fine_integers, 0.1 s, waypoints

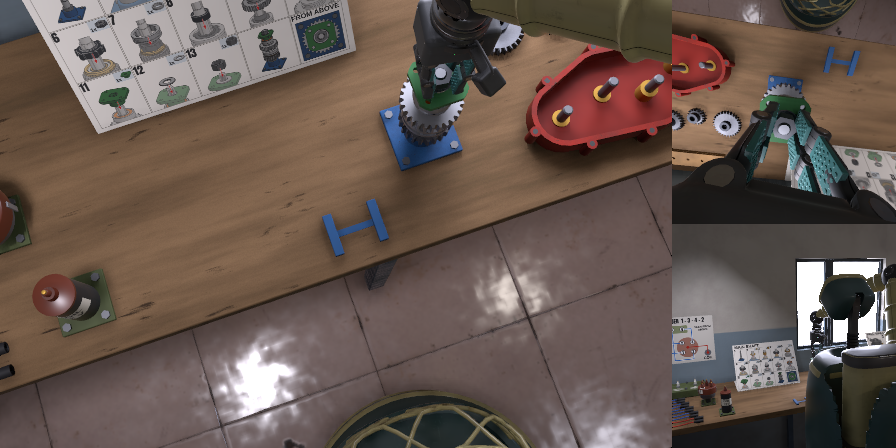R 677 -150 979, 0 0 -100, 16 99 0, 24. Base. Camera 377 84 1822, 19 -6 -98, -32 -95 0
67674,-15026,97918,-2485,-31311,-31,2433,0,0,0

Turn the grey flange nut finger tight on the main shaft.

67579,-15046,97985,-12000,-29016,91,47,-2,13,2
